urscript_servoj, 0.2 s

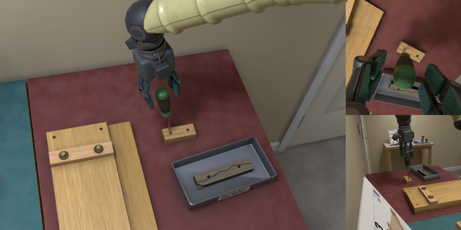R joints 136 8 19 92 -28 -60 39, 776 -156 202, -15 -12 -98, -19 -97 15, 60. Torso joints 662. Base. Camera 274 316 1099, 39 -41 -82, -64 -77 8
servoj([2.3702, 0.1359, 0.3296, 1.6034, -0.4833, -1.0501, 0.6736])
rq_move(119)
set_torso([0.662])
set_base([0.000, 0.000, 0.0000])

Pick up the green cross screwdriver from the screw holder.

servoj([2.3497, 0.1328, 0.3187, 1.6218, -0.4953, -1.0101, 0.6839])
set_base([0.000, 0.000, -0.0002])
